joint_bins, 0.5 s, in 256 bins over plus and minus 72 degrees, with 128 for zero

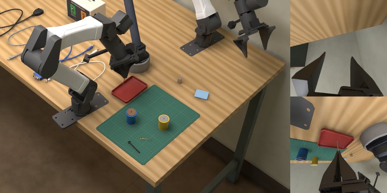R joints 98 -37 143 53 114 48, 74 -121 71, 35 39 -85, -72 70 3, 2. L joints 0 -40 140 36 86 -21, 303 303 122, 70 -7 -71, 31 93 21, 75. Camera 1034 -907 1256, -51 47 -72, 65 76 5

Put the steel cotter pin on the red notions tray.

108 139 136 105 119 106 4 128 128 128 128 128 128 255
